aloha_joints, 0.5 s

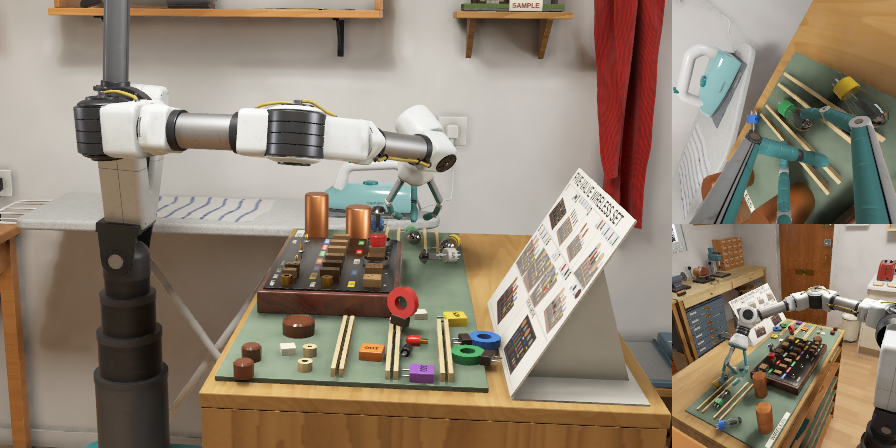R joints 96 20 -103 72 -48 50 -58, 619 182 96, -2 69 -72, 2 -72 -69, 67, tips 0 53 155, 29 17 200, -29 17 200. Torso joints 313. Base. Camera 619 -1800 527, -9 97 -23, 100 9 1
[1.681, 0.354, -1.791, 1.250, -0.829, 0.876, -1.011, 0.38, 0.000, 0.053, 0.155, 0.029, 0.017, 0.200, -0.029, 0.017, 0.200, 0.313, 0.000, 0.000, 0.000]

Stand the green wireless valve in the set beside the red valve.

[1.667, 0.347, -1.793, 1.239, -0.832, 0.868, -1.019, 0.38, 0.000, 0.054, 0.155, 0.029, 0.017, 0.200, -0.029, 0.017, 0.200, 0.313, 0.000, 0.000, 0.000]
